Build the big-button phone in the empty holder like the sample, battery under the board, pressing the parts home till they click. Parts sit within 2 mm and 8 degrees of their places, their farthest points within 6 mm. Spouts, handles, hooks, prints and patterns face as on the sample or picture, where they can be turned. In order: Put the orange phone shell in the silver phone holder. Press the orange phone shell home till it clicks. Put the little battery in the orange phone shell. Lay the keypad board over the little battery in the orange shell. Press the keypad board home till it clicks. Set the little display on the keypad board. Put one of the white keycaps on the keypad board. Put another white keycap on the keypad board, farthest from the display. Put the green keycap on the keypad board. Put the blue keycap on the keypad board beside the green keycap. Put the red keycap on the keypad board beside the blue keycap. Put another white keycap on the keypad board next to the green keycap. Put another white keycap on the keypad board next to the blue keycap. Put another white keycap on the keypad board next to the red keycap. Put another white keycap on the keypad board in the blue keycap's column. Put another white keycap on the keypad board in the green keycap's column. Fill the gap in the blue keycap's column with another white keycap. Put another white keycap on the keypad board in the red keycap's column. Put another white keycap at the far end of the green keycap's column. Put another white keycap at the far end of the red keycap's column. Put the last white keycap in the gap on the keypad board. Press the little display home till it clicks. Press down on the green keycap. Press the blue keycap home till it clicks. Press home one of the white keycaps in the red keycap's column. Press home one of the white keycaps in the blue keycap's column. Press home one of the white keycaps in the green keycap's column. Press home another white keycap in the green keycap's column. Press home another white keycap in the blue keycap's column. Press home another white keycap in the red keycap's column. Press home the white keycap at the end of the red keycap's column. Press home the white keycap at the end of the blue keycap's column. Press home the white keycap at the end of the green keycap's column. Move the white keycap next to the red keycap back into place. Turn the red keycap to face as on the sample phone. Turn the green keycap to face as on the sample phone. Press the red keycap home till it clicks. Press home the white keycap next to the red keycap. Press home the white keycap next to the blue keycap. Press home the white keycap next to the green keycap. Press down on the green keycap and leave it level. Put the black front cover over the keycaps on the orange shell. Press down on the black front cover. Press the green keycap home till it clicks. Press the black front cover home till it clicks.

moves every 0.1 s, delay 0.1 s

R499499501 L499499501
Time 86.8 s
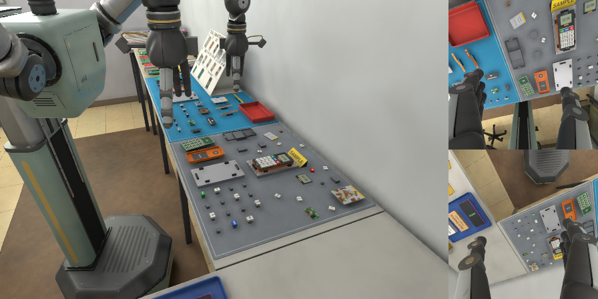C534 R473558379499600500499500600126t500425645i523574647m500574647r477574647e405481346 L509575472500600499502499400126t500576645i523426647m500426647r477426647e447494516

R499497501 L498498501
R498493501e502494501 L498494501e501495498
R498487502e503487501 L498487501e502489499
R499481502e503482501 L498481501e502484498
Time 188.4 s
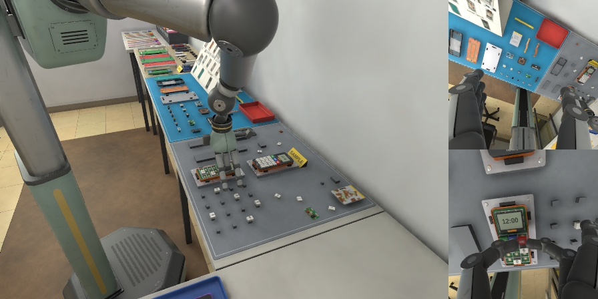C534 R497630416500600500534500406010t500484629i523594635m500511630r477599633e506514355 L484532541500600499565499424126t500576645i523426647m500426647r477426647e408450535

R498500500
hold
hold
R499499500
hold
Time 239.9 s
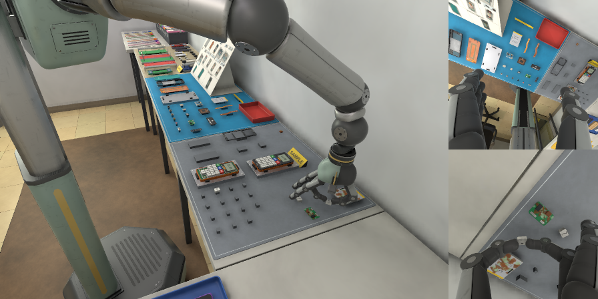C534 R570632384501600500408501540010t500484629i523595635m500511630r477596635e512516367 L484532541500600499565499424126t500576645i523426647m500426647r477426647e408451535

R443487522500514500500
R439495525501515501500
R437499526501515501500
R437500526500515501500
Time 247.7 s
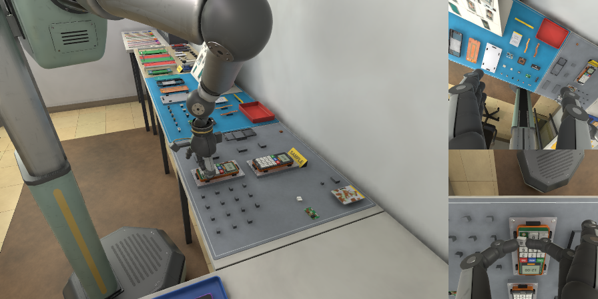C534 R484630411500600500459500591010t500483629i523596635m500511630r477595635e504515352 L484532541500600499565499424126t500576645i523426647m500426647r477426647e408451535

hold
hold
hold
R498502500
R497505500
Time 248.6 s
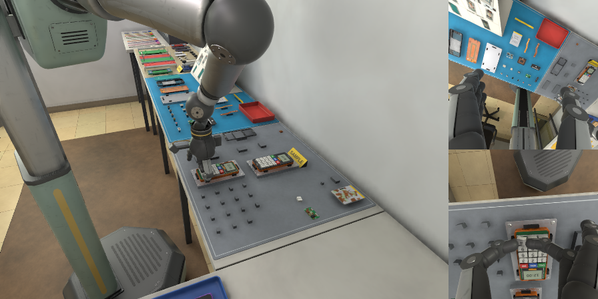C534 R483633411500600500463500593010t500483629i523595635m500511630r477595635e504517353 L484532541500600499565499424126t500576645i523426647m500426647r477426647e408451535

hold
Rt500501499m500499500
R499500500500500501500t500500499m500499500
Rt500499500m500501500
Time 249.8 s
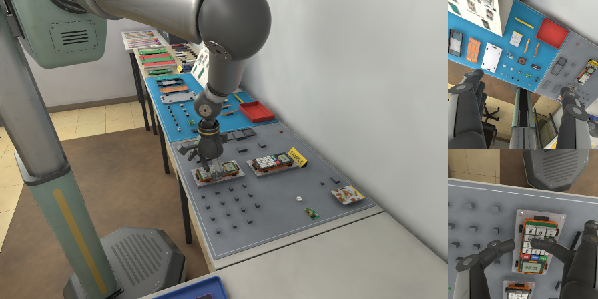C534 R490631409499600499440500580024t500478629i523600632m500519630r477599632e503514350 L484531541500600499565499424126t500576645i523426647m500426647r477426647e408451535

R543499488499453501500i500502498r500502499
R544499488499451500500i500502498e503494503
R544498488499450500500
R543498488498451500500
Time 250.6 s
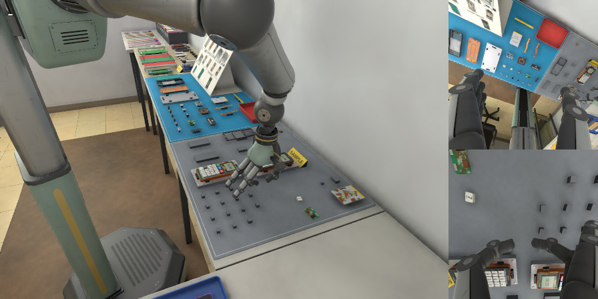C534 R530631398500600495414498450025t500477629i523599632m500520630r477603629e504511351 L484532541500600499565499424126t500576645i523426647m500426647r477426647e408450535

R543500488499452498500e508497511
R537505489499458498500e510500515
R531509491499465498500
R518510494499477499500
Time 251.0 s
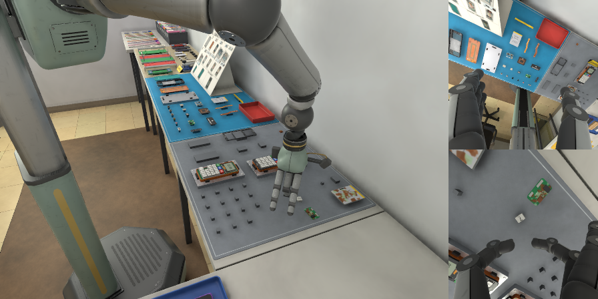C534 R551632393506600495473497404025t500477629i523602629m500520630r477603629e507511356 L484531541500600499565499424126t500576645i523426647m500426647r477426647e408450535

R508507497499488499500
hold
R499500500
R498499500500500500500
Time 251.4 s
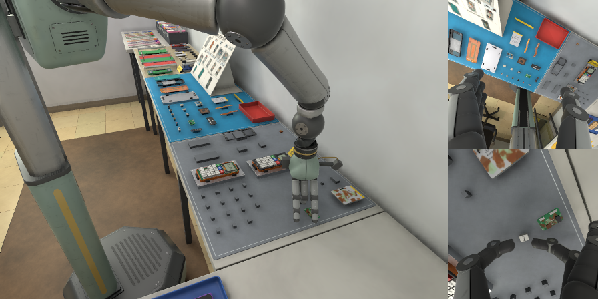C534 R555635391507600496489496401025t500477629i523602629m500520630r477603629e508511358 L484532541500600499565499424126t500576645i523426647m500426647r477426647e408450535

hold
R499499500t500502500m500498500
R498503499t500505500m500495500
R497508498500499500500t500505500
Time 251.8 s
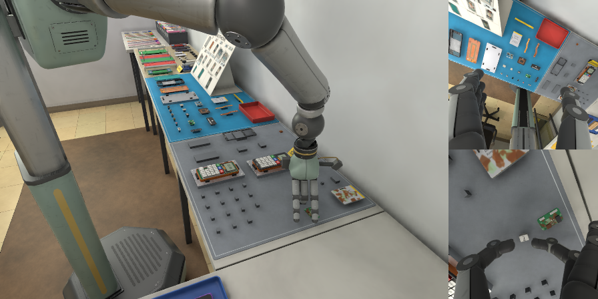C534 R555636391507600496489496401024t500478629i523602629m500520630r477603629e508512358 L484531541500600499565499424126t500576645i523426647m500426647r477426647e408450535

R498508498t500504500m500495500
R499504499t500503500m500495500
R498501500t500503500m500495500
Rt500504500m500495500
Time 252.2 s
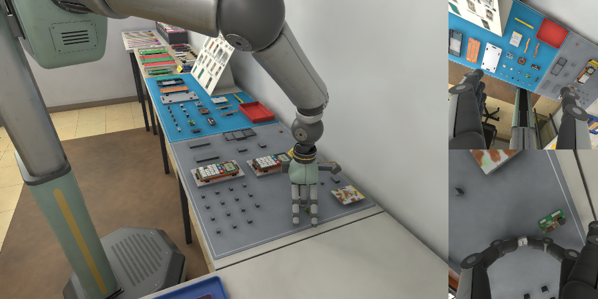C534 R555639391507600496490496401012t500483629i523602629m500513631r477603629e509513359 L484532541500600499565499424126t500576645i523426647m500426647r477426647e408450535

Rt500499500m500499500
Rt500500499i500498502m500498499r500497502
Ri500496504m500498498r500496503
Rt500502499i500495504m500497499r500495504
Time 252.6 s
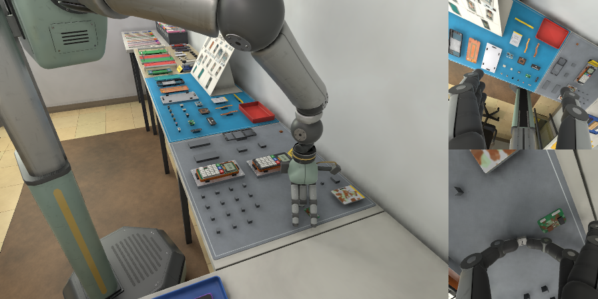C534 R554639391507600496490496401012t500483629i523602630m500512631r477601631e509513359 L484531541500600499565499424126t500576645i523426647m500426647r477426647e408450535

R499499500
Rr500497503
Ri500498502
Rr500498502
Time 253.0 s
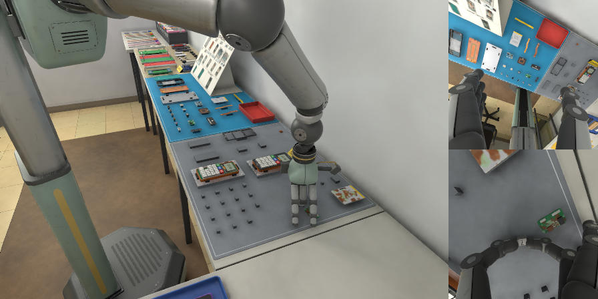C534 R554639391507600496490496401011t500483629i523597634m500512630r477597634e509513359 L484532541500600499565499424126t500576645i523426647m500426647r477426647e408450535

Rr500499500
Ri500501499r500501499
R499498500
R499495500r500499500
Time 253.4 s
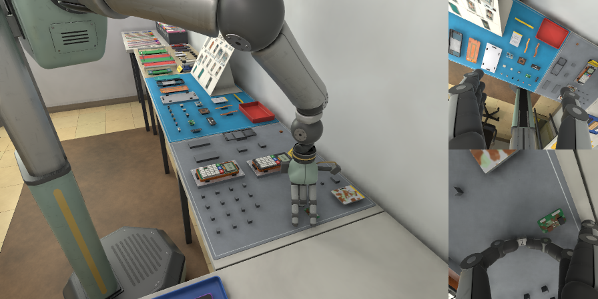C534 R554639391507600496490496401011t500483629i523596635m500512631r477596634e509513359 L484532541500600499565499424126t500576645i523426647m500426647r477426647e408450535

R496489501500503500500i500499500
R491480503500508500500
R481476508501518500500
R469478513501531500500
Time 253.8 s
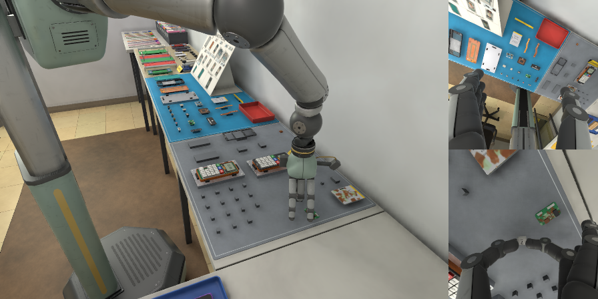C534 R552633392506600495481496402010t500484629i523595635m500511631r477594635e507511357 L484532541500600499565499424126t500576645i523426647m500426647r477426647e408450535

R460485517501541500500
R456493519501547500500
R454498520500550500500
R454499521500550500500
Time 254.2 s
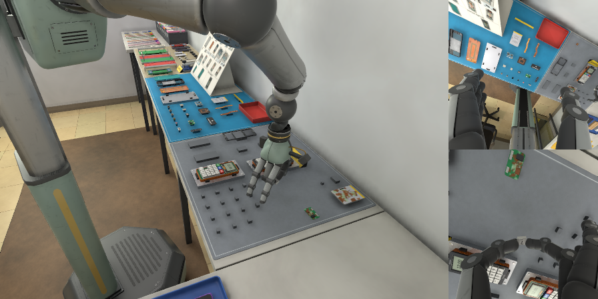C534 R535628399503600493426498432010t500484629i523595634m500511631r477594635e504510352 L484531541500600499565499424126t500576645i523426647m500426647r477426647e408450535

R454499521501551500500e504502506
R453500519501551500500e505502508
R452500520501551500500e505504508
R452499519500551500500e505507509
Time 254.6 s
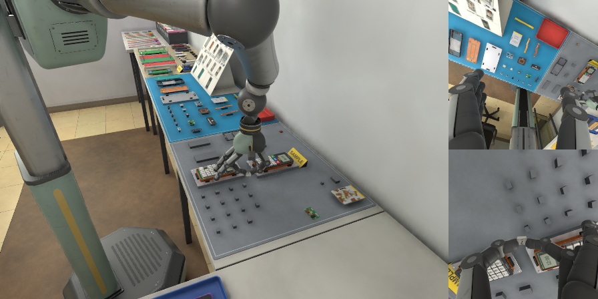C534 R515628408499600493400499502010t500484629i523595634m500511631r477594635e506511354 L484532541500600499565499424126t500576645i523426647m500426647r477426647e408451535

R452499520500551500500e506508512
R453500520500551500500e507508513
R456501519500548500500e508508515
R462503516500542500500
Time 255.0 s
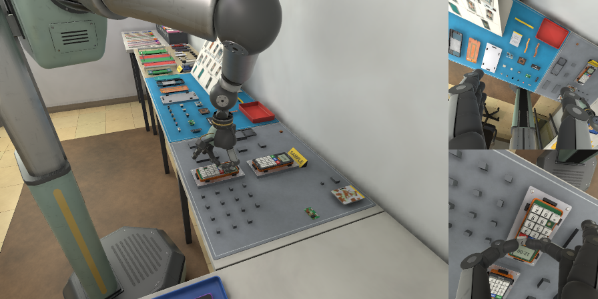C534 R494628416495600495429500571010t500484629i523595634m500511631r477594635e508514358 L484532541500600499565499424126t500576645i523426647m500426647r477426647e408450535

R471504512500531500500
R483505507500518500500
R492504502501508500500
R498501500
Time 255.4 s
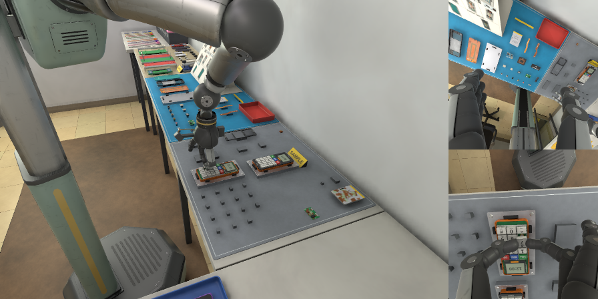C534 R484630421494600497462501592010t500484629i523595634m500511631r477594635e510518364 L484532541500600499565499424126t500576645i523426647m500426647r477426647e408451535

hold
hold
hold
hold
hold
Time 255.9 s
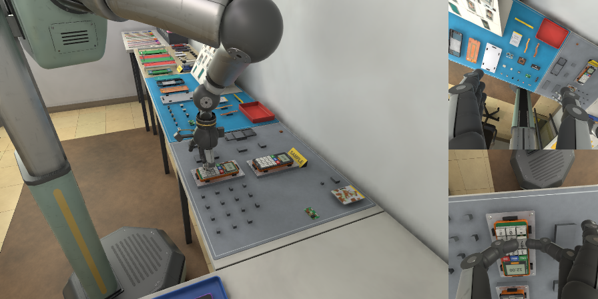C534 R484630421494600498463500593010t500484629i523595634m500511631r477594635e510519363 L484532541500600499565499424126t500576645i523426647m500426647r477426647e408451535

R499500500
hold
hold
R499499500
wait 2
R499502500
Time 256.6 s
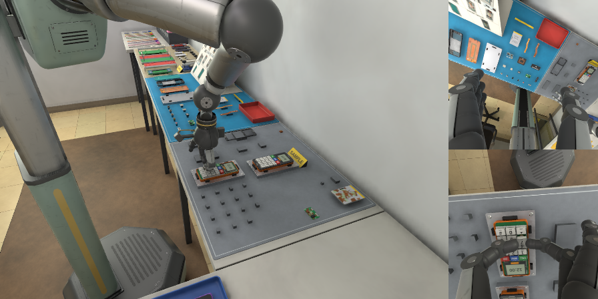C534 R484631421494600498462500593010t500484629i523595634m500511631r477594635e510519363 L484532541500600499565499424126t500576645i523426647m500426647r477426647e408451535

R499504499499501500500
R499505499
R499504500500500500500
hold
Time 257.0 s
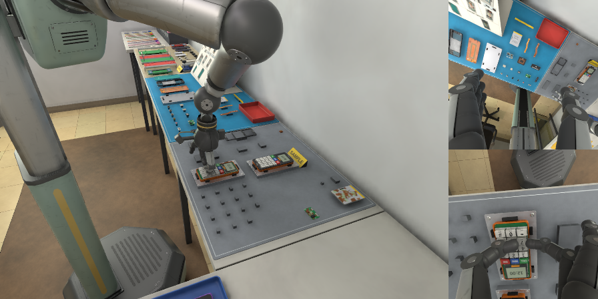C534 R484633420494600497463501593010t500484629i523595634m500511631r477594635e510520364 L484532541500600499565499424126t500576645i523426647m500426647r477426647e408451535

Ri500499501m500497498
hold
hold
Rm500498499
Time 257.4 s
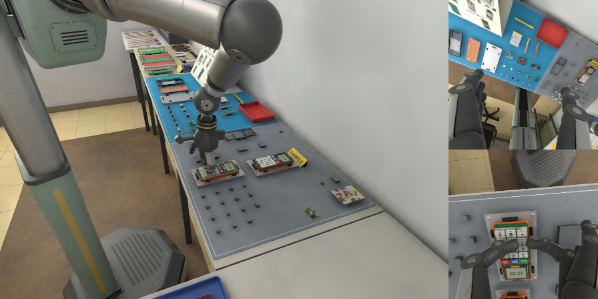C534 R484633420494600497463501593010t500484628i523595635m500512631r477594635e510520364 L484532541500600499565499424126t500576645i523426647m500426647r477426647e408451535

R499500500501500499500t500500501i500501499m500500501
Rt500499500m500501500
hold
R499496501t500498500m500502500
R501490501t500497500m500502500
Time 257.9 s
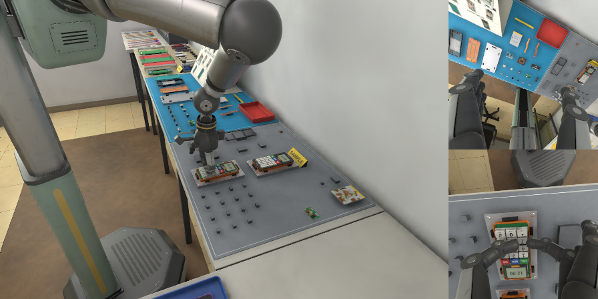C534 R484633420495600498463500593011t500484628i523595634m500512631r477594635e510520363 L484532541500600499565499424126t500576645i523426647m500426647r477426647e408451535

R508484501500500499500t500497501i500502499m500505500r500503498
R516481500501500498500t500498501i500504497m500504500r500505496
R524486500501500497500i500505496r500505496
R528492500501500496500i500504497r500504497
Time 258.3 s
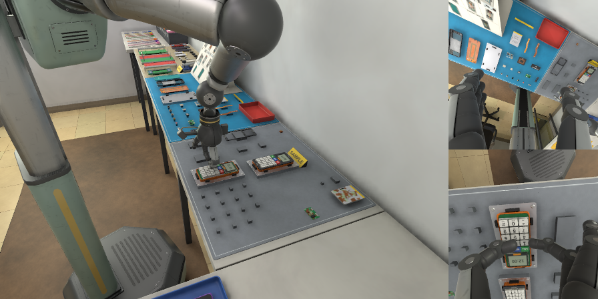C534 R488627421496600499463500593017t500481629i523598633m500516631r477597633e509516360 L484532541500600499565499424126t500576645i523426647m500426647r477426647e408451535

R523496501501500497500i500503498
R513498501r500502499
R504499501500500499500r500502499
hold
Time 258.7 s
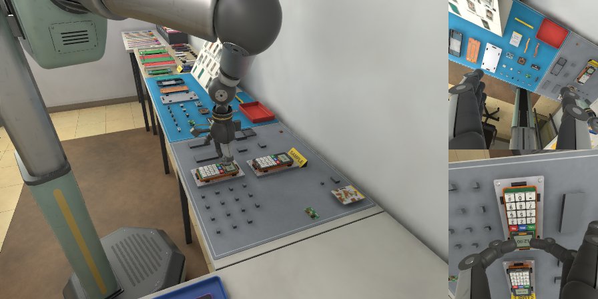C534 R498625421499600500463500593019t500481629i523602629m500517631r477601630e508514358 L484532541500600499565499424126t500576645i523426647m500426647r477426647e408451535

hold
Ri500500499
hold
Ri500501499
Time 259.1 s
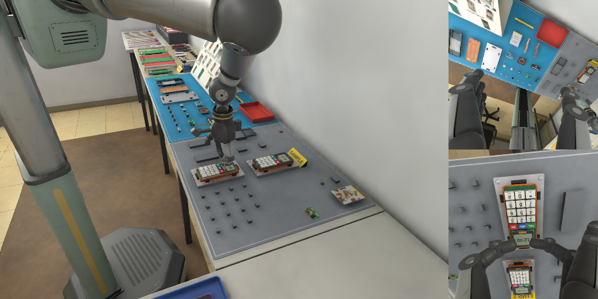C534 R498625421500600500463500593019t500481629i523602630m500517631r477603629e508514358 L484532541500600499565499424126t500576645i523426647m500426647r477426647e408451535

Rt500504502i500499501m500499502r500496504
Rt500518508i500485511m500497510r500480515
Rt500535509i500448524m500493519r500444527
Rt500548501i500423522m500493520r500424523
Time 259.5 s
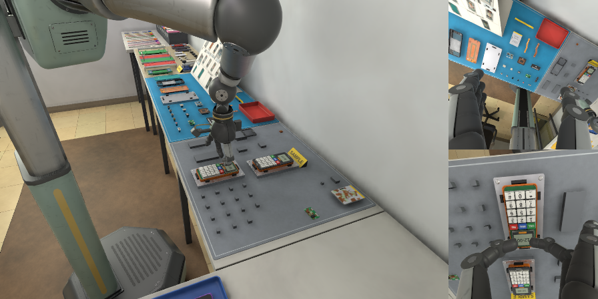C534 R498625421500600500463500593015t500485633i523596635m500517635r477597634e508514358 L484532541500600499565499424126t500576645i523426647m500426647r477426647e408451535

Rt500545492i500430512r500432512
Rt500534487i500456501r500455501
Rm500488500r500478498
Rt500513491m500491500r500489498
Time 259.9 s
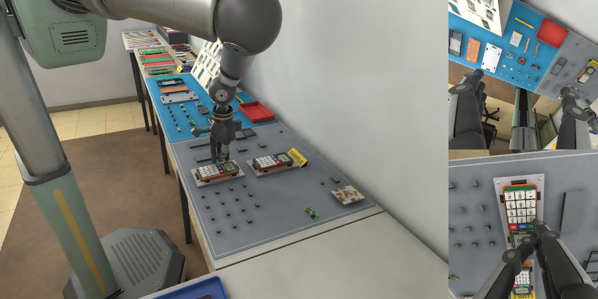C534 R498625421500600500463500593000t500520643i523519657m500530657r477520657e508514358 L484532541500600499565499424126t500576645i523426647m500426647r477426647e408451535

Rt500506493i500486490m500476491r500489491
Rt500490501i500493476m500473475r500494475
Rt500480501i500502460m500476458r500499460
Rt500478502i500509466m500485457r500509463
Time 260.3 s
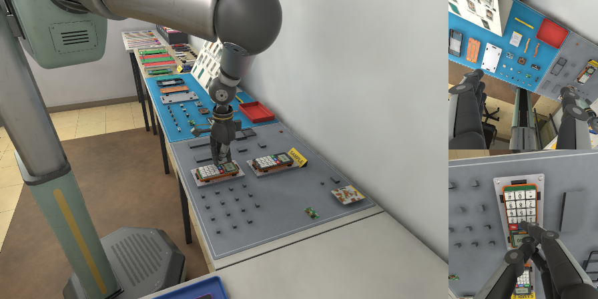C534 R498625421500600500463500593000t500520642i523500645m500528653r477501646e508514358 L484532541500600499565499424126t500576645i523426647m500426647r477426647e408451535

Rt500482503i500509481m500483465r500511479
Rt500491501m500493481
Rt500494501i500504497m500500495r500504497
Rt500497501i500502496m500501498
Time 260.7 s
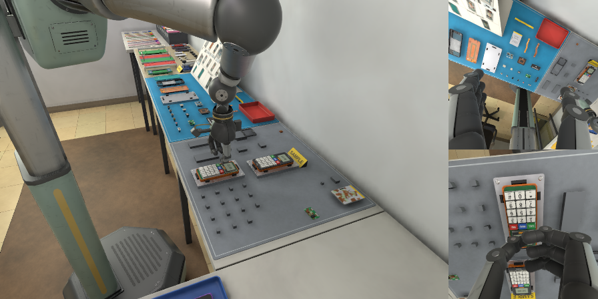C534 R498625421500600500463500593000t500502642i523509612m500512612r477509610e508514358 L484532541500600499565499424126t500576645i523426647m500426647r477426647e408451535

R500501501496500499500t500498502m500499498r500501499
R502503503490500496500t500499502
R504504505486500494500m500499499e520509549
R505504506485500494500e519507554
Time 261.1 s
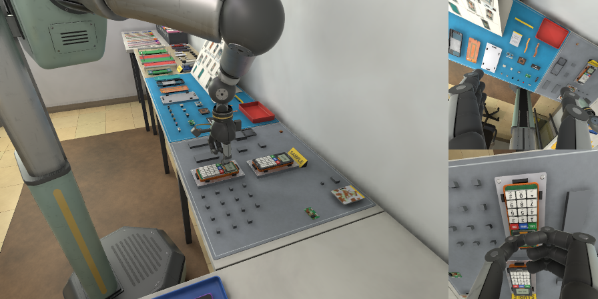C534 R499626421503600493463507593000t500499644i523511608m500513609r477511608e511516365 L484531540500600499565499424126t500576645i523426647m500426647r477426647e408451535

R505503506486500495500e515503556
R504503505487500495500t500501500e511500557
R503505503490500496500m500499499e507499546
R500508501495500498500e503500527
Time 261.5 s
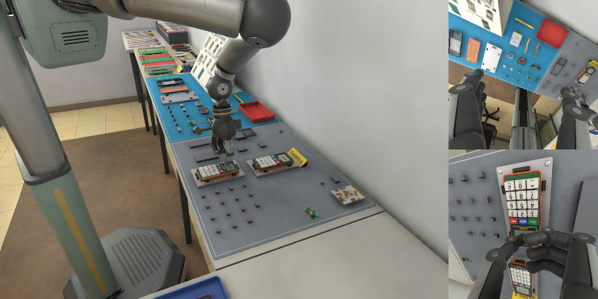C534 R502628423511596472464530589000t500499644i523511608m500512609r477511608e517518388 L484532541500600499565499424126t500576645i523426647m500426647r477426647e408451535

R499510500t500501501e500504512
R499514500e499507507
R499516499t500501501
hold
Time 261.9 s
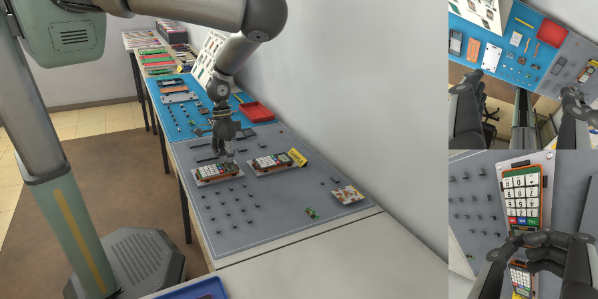C534 R503630423513594467465535587000t500499644i523511608m500511608r477511608e518517396 L483531540501600499565499424126t500576645i523426647m500426647r477426647e408450535

hold
hold
hold
R498503499
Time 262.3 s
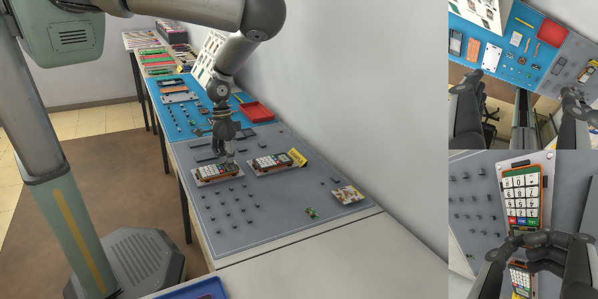C534 R503630423513594467465535587000t500499643i523511608m500511608r477511608e518517396 L483532541500600499565499424126t500576645i523426647m500426647r477426647e409451534

R495493500t500502503
R481491501t500503502e502491510
R467493503t500501501e501494523
R474500503t500500499
